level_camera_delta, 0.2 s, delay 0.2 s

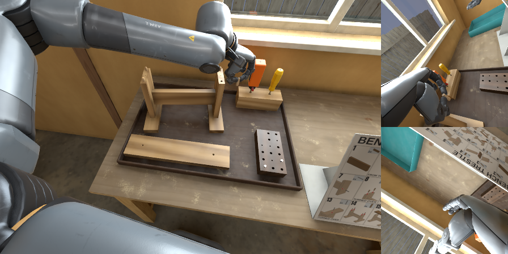R 570 221 346, 26 0 97, 0 100 1, 90, tips 17 -7 124, 28 99 125, 6 100 124, -17 101 121. L 150 359 451, 4 100 4, -81 5 -59, 0, tips 17 -36 107, 25 -54 108, 6 -45 64, -13 -42 57. Base. Camera 1460, 0 80 60, 100 0 0

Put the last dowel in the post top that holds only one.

R500500500500500500501t500500500i500500500m500500500r500500500 L462515555501500499500t501495498i499505497m500500500r500501501 B500500500
